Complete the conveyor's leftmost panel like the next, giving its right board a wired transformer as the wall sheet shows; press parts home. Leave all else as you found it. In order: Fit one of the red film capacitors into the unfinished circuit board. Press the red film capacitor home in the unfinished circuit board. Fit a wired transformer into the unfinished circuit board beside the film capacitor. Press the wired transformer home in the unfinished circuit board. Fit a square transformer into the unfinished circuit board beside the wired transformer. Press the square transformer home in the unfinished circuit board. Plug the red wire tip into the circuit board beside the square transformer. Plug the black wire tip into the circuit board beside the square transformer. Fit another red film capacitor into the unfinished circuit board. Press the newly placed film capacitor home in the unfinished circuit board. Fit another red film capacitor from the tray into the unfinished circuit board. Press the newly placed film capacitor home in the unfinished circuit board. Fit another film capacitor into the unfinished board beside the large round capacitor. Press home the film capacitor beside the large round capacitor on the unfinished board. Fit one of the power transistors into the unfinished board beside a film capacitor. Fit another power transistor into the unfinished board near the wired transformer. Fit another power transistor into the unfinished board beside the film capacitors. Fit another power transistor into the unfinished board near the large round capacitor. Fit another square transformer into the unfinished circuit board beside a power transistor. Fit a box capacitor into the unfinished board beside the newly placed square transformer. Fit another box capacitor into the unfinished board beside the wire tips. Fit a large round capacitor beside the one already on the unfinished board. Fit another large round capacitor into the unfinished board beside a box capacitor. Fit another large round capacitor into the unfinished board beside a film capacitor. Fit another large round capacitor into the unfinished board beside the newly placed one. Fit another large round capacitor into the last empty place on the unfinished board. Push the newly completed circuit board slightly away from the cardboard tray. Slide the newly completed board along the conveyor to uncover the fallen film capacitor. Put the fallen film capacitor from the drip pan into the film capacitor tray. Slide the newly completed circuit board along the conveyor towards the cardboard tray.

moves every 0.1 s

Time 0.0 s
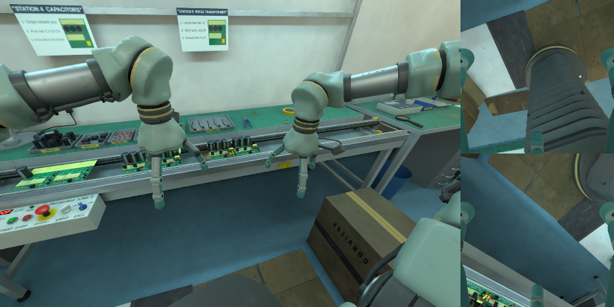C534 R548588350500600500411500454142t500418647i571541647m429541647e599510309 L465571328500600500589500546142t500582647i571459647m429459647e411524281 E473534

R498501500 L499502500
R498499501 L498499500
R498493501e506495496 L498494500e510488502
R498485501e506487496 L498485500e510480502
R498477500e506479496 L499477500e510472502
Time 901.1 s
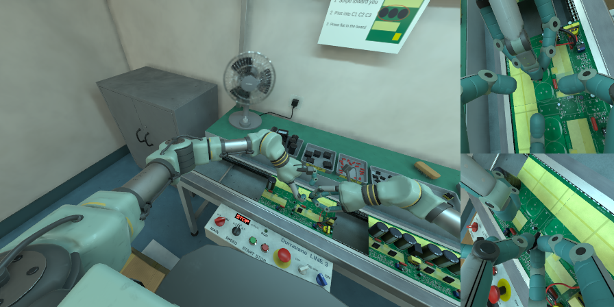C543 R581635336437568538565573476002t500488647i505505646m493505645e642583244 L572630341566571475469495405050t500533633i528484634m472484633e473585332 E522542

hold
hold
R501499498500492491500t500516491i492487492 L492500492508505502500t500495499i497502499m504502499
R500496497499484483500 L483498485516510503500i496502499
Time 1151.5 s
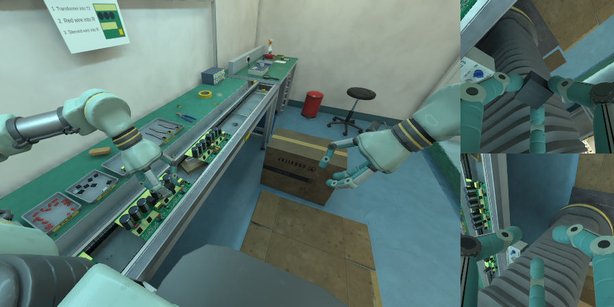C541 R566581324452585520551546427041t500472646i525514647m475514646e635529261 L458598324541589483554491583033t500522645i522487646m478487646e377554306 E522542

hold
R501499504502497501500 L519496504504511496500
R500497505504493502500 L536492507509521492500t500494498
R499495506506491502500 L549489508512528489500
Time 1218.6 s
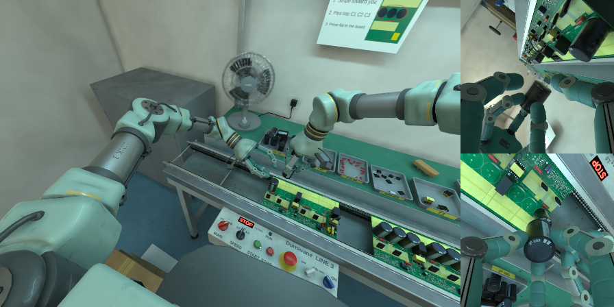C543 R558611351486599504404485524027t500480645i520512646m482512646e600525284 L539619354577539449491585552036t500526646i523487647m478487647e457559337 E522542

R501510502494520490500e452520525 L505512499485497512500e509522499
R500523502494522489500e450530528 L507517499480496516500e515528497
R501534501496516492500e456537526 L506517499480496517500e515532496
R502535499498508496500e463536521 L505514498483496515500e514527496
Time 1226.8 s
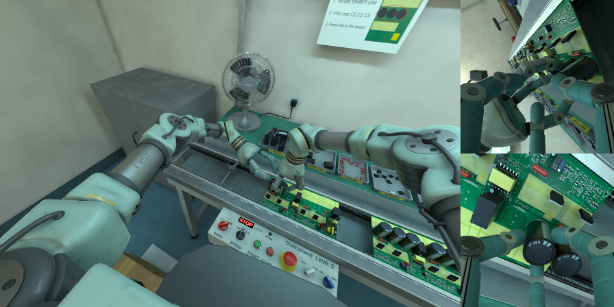C543 R557641353497600499411498546032t500477645i523513646m480512646e593550293 L541627355569541441463591520036t500526646i523487647m478487647e470569336 E522542

R502499496
R502495496t500501499i498499499
R502491497
R503486497m502499499
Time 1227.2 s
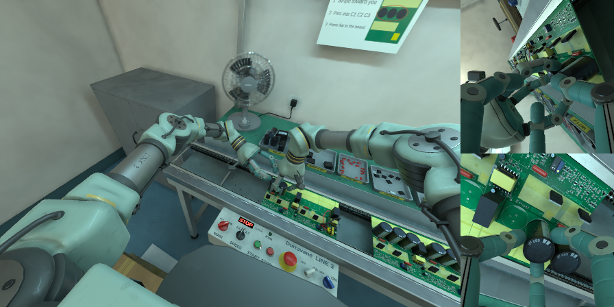C543 R557639352497600499411498546033t500477644i522513646m479512646e593548292 L541627355569541441463591520036t500526646i523487647m478487647e470569336 E522542

R503483497
R503481497m503499499
R502487497m501500500
Rt500498502i501501501m498502501
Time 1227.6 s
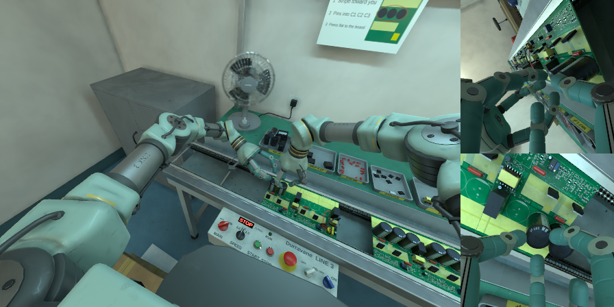C543 R557632352497600499411498546030t500478644i521512645m481511645e594544292 L541627355569541441463591520036t500526646i523487647m478487647e470569336 E522542

Rt500497502i502501501m496502501
Rt500496502m496502501
hold
R503498496t500496501i503502501m497502501 L499498495501501500500t500502500i502499500m498499500
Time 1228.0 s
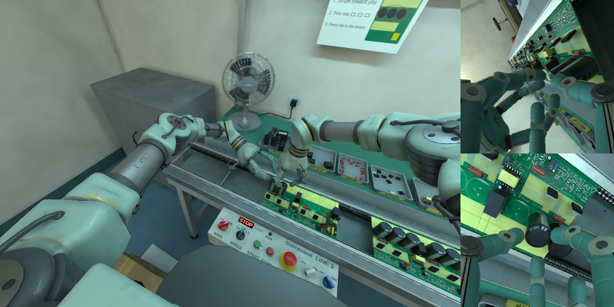C543 R557632352497600499411498546036t500474646i522513646m478513646e594544291 L541627355569541441463591520036t500526646i523487647m478487647e470569336 E522542

R504483494500497499500i503501500 L492489492508503500500
R507467489501493499500i502501500e482481503 L483479488517506501500i501499500
R511464479501484500500e493476498 L473476483524510501500m499499500
R517473468501476500500m499500500 L468480480528513502500e440462497
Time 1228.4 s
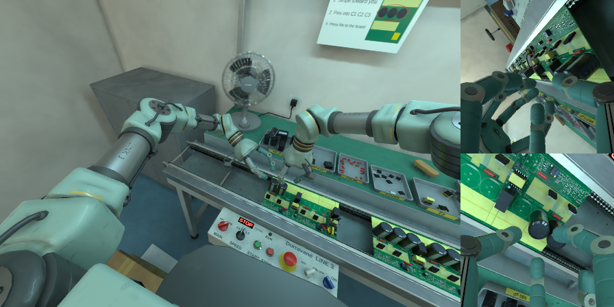C543 R559622349498600499407498538041t500472647i525514647m476514647e598536288 L535621353565551444465586537039t500528646i524486647m476486647e460557337 E522542

R521481463501470500500 L467484480530516503500
R522484463501468499500 L468485480530517504500
R522484463500468499500 L468486480529519505500e451472488
R521485462500468499500 L467487480527520505500e451478486
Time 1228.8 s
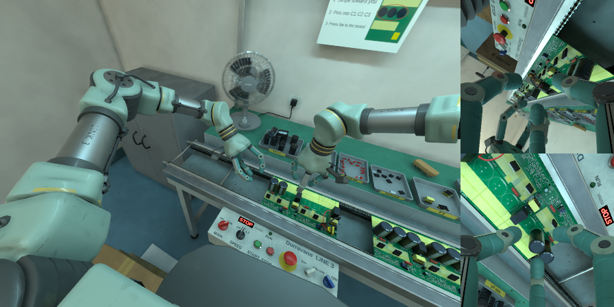C543 R565615336498600500400498499041t500471647i525514647m475514647e610527280 L522615347552573456473563573040t500528646i524486647m476486647e445541335 E522542

R521484462500468499500 L467487481526521506500e452482484
R521484462501468499500 L467487480525522508500e454485483
R522484462500468499500 L468487480524523509500e456487482
R522484462500468499500 L468486481523524510500e458490482
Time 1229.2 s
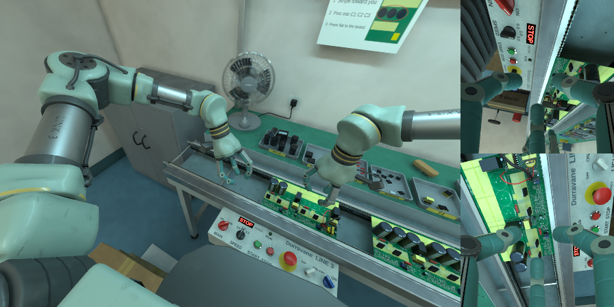C543 R573609323499600501409499459041t500471647i525514647m475514647e621520269 L509611340535589470493534594040t500528646i524486647m476486647e435532330 E522542

R522484462500468499500 L468487482522525511500e459490481
R521484463500468499500 L468487482520526512500e462493482
R521484463500468499500 L468488481519526513500e463493481
R521484464500468499500 L469488481517525513500e463495481
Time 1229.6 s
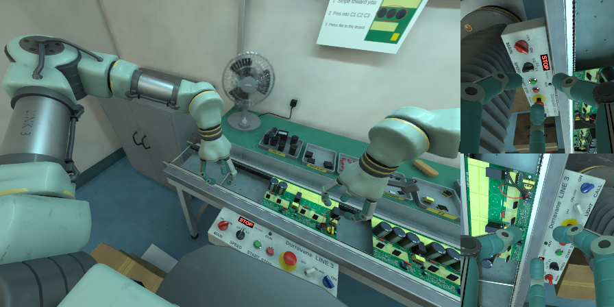C543 R579603311500600501429500429041t500471647i525514647m475514647e629515256 L497607335518597485517512598040t500528646i524486647m476486647e429525326 E522542

R518487469499473499500 L475490484514521512500e467501484
R515490477499480499500 L482492488510516510500
R509495487499489500500 L491496494505509507500
R506498495500495500500 L497499498
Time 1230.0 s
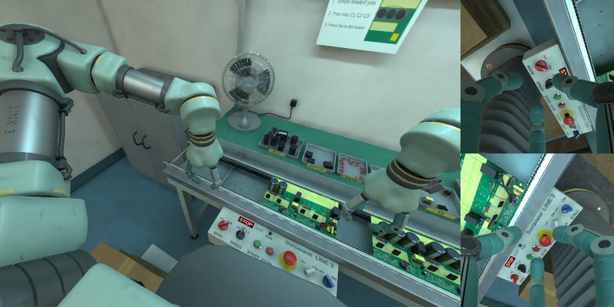C543 R584598300500600501456501410041t500471647i525514647m475514647e634513247 L487603330501600500542499591040t500528646i524486647m476486647e428521325 E522542

L501501500500501501500
hold
L502500499
hold
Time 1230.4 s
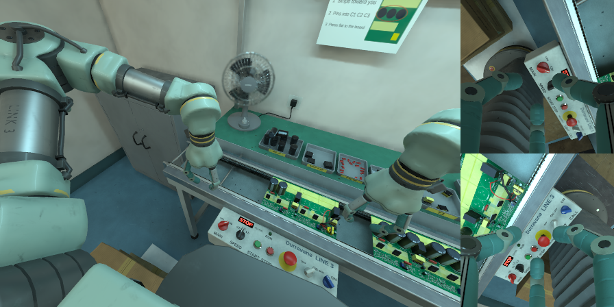C543 R584598300500600501458501409041t500471647i525514647m475514647e634513246 L486603330500600500543500590040t500528646i524486647m476486647e428521324 E522542

hold
R504501500 L503500499
R505501501 L504500500
hold
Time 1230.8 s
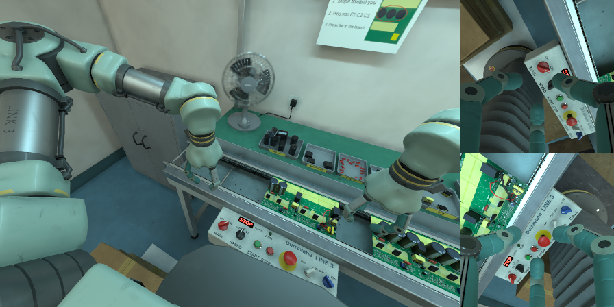C543 R585598300500600501458501409041t500471647i525514647m475514647e634513246 L487603330500600500543500590040t500528646i524486647m476486647e428521324 E522542

hold
hold
R503500499
B500500497
B500500490
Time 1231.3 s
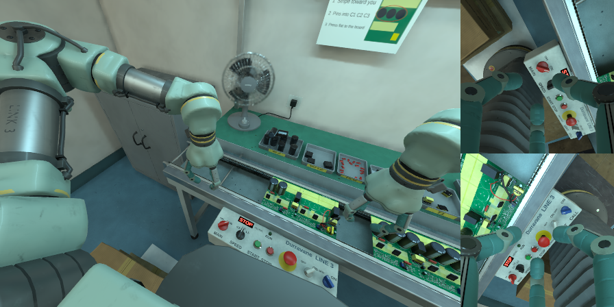C543 R585598300500600501457501410041t500471647i525514647m475514647e634513246 L487603330500600500543500590040t500528646i524486647m476486647e429521324 E522542

L503500499 B499500480
B499500469
B499500460
B499501451
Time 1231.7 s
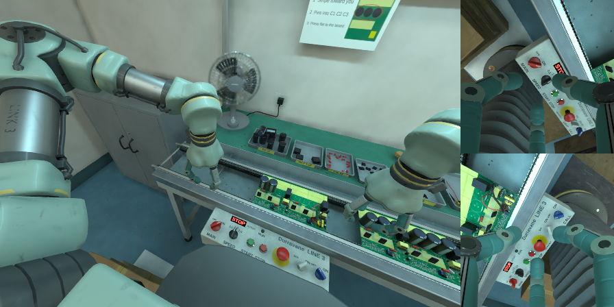C543 R585598300500600501457501410041t500471647i525514647m475514647e634513246 L487603330500600500543500590040t500528646i524486647m476486647e429521325 E522542

B498501443
B498500436
B498500430
B497501425
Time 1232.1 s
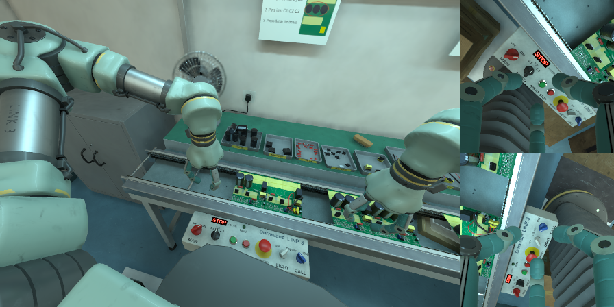C543 R585598300500600501457501410041t500471647i525514647m475514647e634513246 L487603330500600500543500590040t500528646i524486647m476486647e429521324 E522542

B497501421
B497500418
B498500417
B498501417
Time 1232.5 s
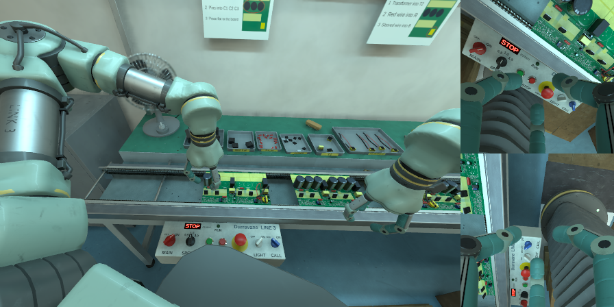C543 R585598300500600501457501410041t500471647i525514647m475514647e635513242 L487603330500600500543500590040t500528646i524486647m476486647e432521327 E522542

B498501418
B497500420
B497500424
B497500428
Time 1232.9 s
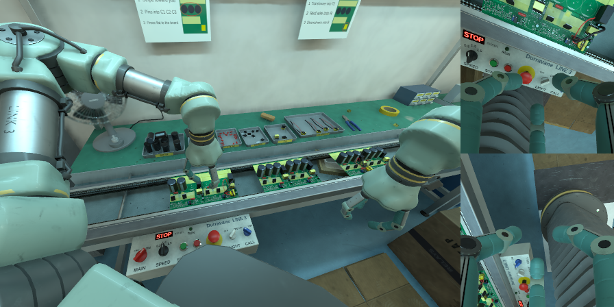C542 R583598304500600502457502410041t500471647i525514647m475514647e629512256 L485602334500600501543499590040t500528646i524486647m476486647e423522331 E522542

B498501434
B498501441
B499501449
B499500457
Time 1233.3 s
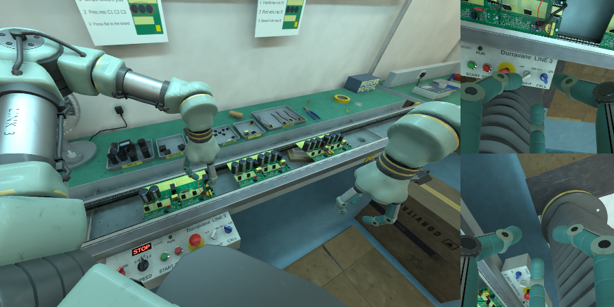C542 R582598307501600500458501409041t500471647i525514647m475514647e628513258 L484603336501600500543500590040t500528646i524486647m476486647e424523330 E522542

B499500466
B499500476
B499500486
B500500493
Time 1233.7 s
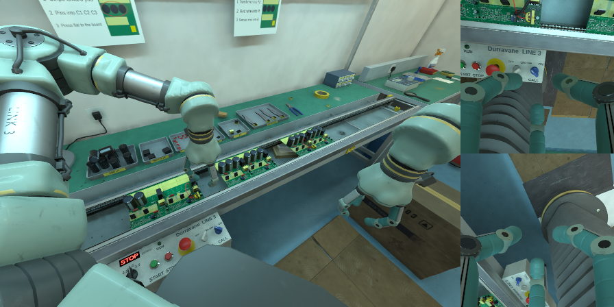C542 R582598306500600501457501410041t500471647i525514647m475514647e628513257 L484602335500600500543500590040t500528646i524486647m476486647e423522331 E522542

B501502490
L499503505 B502506479
B504510464
B505512451
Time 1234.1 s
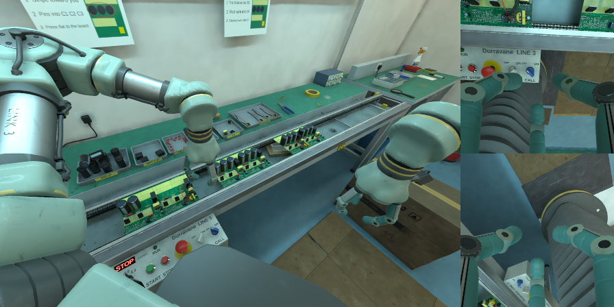C542 R582598307501600501457501410041t500471647i525514647m475514647e628513259 L484603337500600500543500590040t500528646i524486647m476486647e423523331 E522542

B506514440
B506516432
B507518426
B508518423
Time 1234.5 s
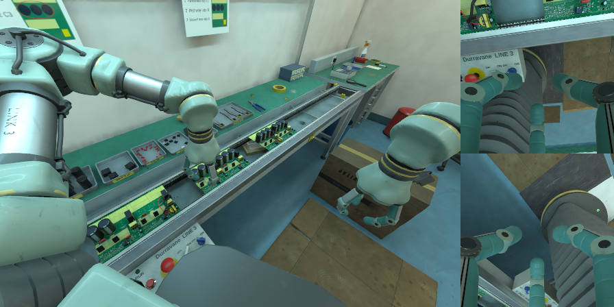C542 R582598306500600501457501410041t500471647i525514647m475514647e628513257 L484603336500600500543500590040t500528646i524486647m476486647e423523331 E522542

B508518421
B510516422
B510515427
B508515435
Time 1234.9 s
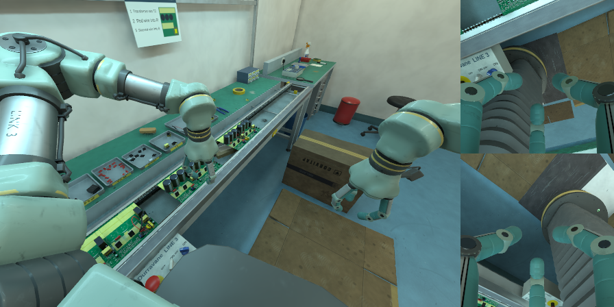C540 R580599314500600502457502410041t500471647i525514647m475514647e622515273 L481603344500600502543499590040t500528646i524486647m476486647e419526341 E522542

B505514446
B503512458
B501508470
L504497496 B499503484
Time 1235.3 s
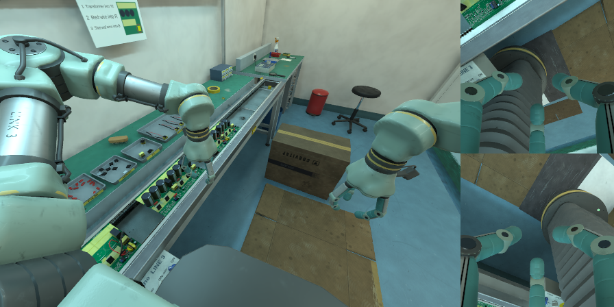C541 R580599313501600501458501409041t500471647i525514647m475514647e622514269 L481604343500600500543500590040t500528646i524486647m476486647e419526337 E522542

hold
hold
hold
hold
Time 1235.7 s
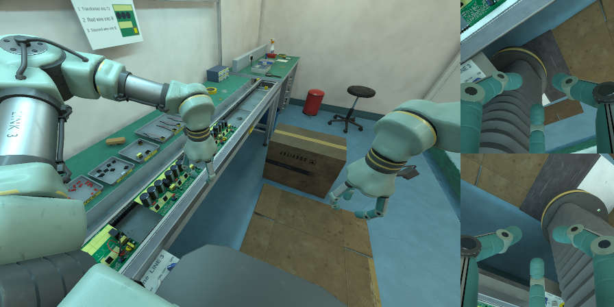C541 R580599314500600501457501410041t500471647i525514647m475514647e621515271 L481604344500600501543499590040t500528646i524486647m476486647e418527339 E522542

hold
hold
R501500502
hold
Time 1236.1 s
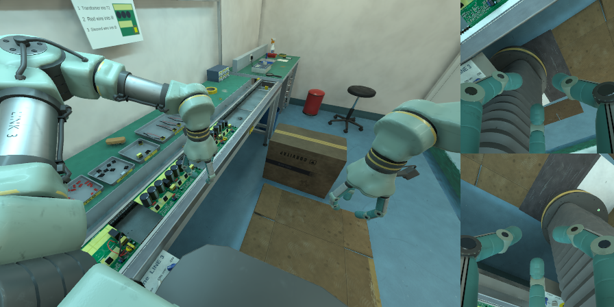C541 R580599313500600501457501409041t500471647i525514647m475514647e622515271 L481604343500600501543499590040t500528646i524486647m476486647e419526338 E522542

hold
hold
hold
R501501502 L480504495500490500500e460505480
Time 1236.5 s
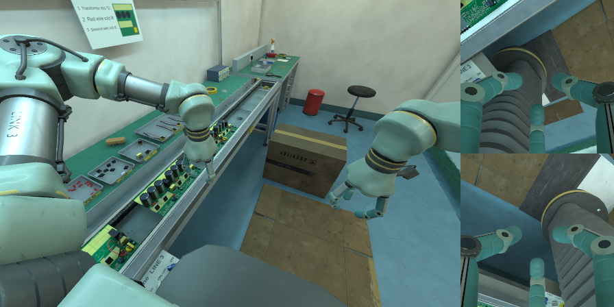C541 R580599313500600501457501410041t500471647i525514647m475514647e622515271 L481604343500600500543499590040t500528646i524486647m476486647e419526338 E522542

L459506488500481500500e437517468
R501501502 L443507483500474500500e423528457
L442507483500473500500e423534450
L442507483499472500500
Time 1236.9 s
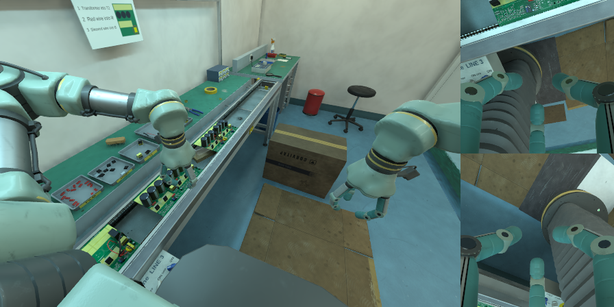C541 R580600313500600501458501409041t500471647i525514647m475514647e622515271 L463606338501600501516499599040t500528646i524486647m476486647e399536329 E522542

L444507483499473500500
L445507483499473501500
L446507483499474501500
L446507484499473501500
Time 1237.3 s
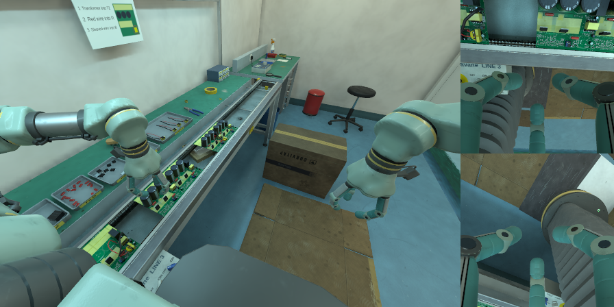C541 R580600313500600501457501409041t500471647i525514647m475514647e622515271 L441608331501600501481499598040t500528646i524486647m476486647e380549310 E522542

L447508484499473500500e460564417
L447509483499473500500
L445508483499473500500
L444508482499473501500
